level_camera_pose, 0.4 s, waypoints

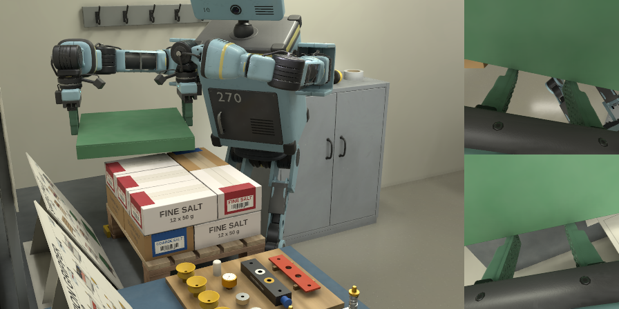R -467 404 1487, 0 100 -1, 23 -2 -97, 55. L -142 402 1572, 0 100 -1, -23 1 97, 56. Base. Camera 1453, 0 31 95, 100 1 0
R383601622500600499523498403055 L465601643500600499477501597056 B500500500

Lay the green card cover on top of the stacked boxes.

R386601622503600499523498403055 L463600643497600499476501597055 B513509510
